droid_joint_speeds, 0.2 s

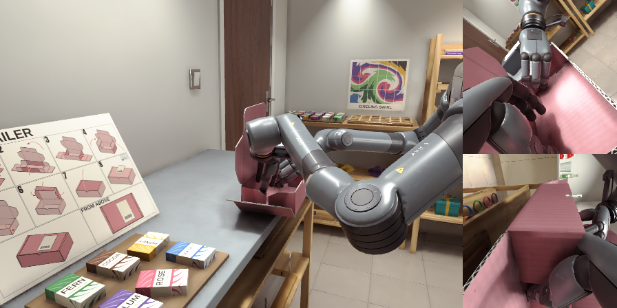R joints 14 50 -32 120 62 -34 -69, 571 -91 881, 74 19 -65, -12 98 16, 0, tips 17 36 124, 24 51 125, 6 52 123, -13 55 120. L joints 34 44 -35 112 73 -64 -32, 557 51 911, 19 -11 -98, -15 98 -14, 48, tips 17 -14 124, 26 -79 125, 6 -79 125, -15 -79 121. Torso joints 632. Base. Camera 209 938 1240, 45 -86 -24, -89 -46 -1

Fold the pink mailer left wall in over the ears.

[0.00, 0.00, 0.00, 0.00, 0.02, 0.00, -0.01, 1.00, -0.006, -0.007, 0.007, 0.000, 0.006, 0.005, 0.000, 0.008, 0.007, -0.002, 0.009, 0.000, 0.24, -0.22, -0.16, -0.17, -0.08, -0.02, 0.06, 0.50, 0.000, 0.000, 0.000, 0.000, 0.000, 0.000, 0.000, 0.000, 0.000, 0.000, 0.000, 0.000, 0.000, 0.000, 0.000, 0.00]
